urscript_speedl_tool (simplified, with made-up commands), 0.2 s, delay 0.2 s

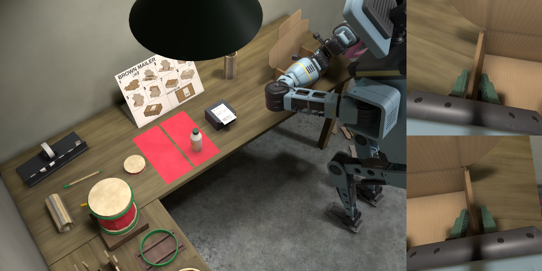R 486 1499 1562, -31 81 49, 64 -20 74, 28. L 354 1500 1406, -53 82 23, 64 21 74, 29. Base. Camera 1531, -2 81 59, 100 3 0

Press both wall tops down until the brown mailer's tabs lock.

right: speedl(in_tool([-0.024, -0.010, 0.030, 0.00, 0.00, 0.00]), a=5)
right: rq_move(191)
left: speedl(in_tool([-0.020, 0.009, 0.034, 0.00, 0.00, 0.00]), a=5)
left: rq_move(189)
set_base([0.000, 0.000, 0.00])
